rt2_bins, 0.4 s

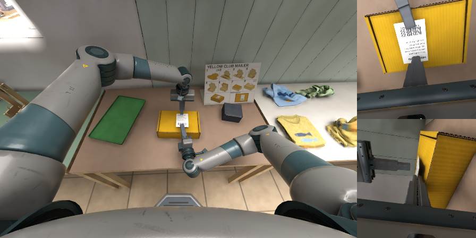R 551 -21 913, 98 15 -14, -14 0 -99, 0. L 645 -21 936, 0 0 -100, 2 100 0, 0. Base. Head 0 53. Camera 131 -1 1546, 60 0 -80, 0 -100 0

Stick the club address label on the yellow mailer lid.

0 128 128 128 128 128 128 255 129 128 113 128 128 128 255 128 128 128 128 128
